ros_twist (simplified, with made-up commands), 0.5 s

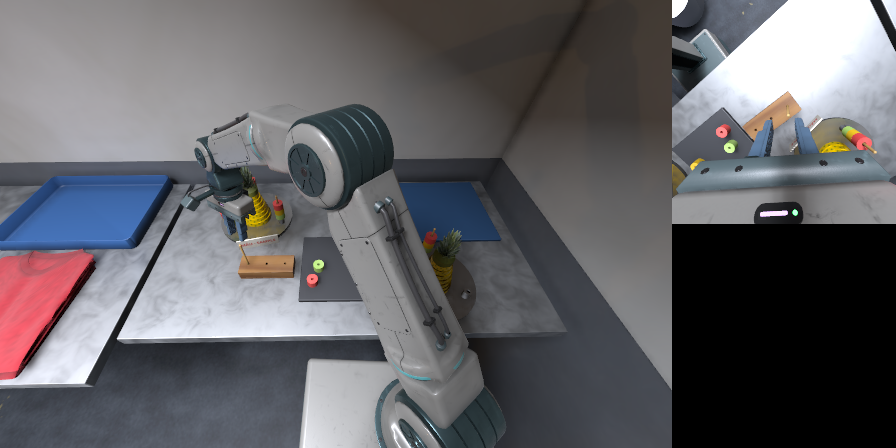R 436 425 183, -13 6 -99, 49 87 -1, 30. Base. Camera 2 154 715, 67 3 -75, 4 -100 0

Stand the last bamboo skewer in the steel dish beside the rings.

twist: {linear: {x: -0.003, y: 0.014, z: -0.037}, angular: {x: -0.01, y: -0.01, z: -0.02}}
gripper: {position: 0.030}
cmd_vel: {linear: {x: 0.000, y: 0.000}, angular: {z: 0.000}}
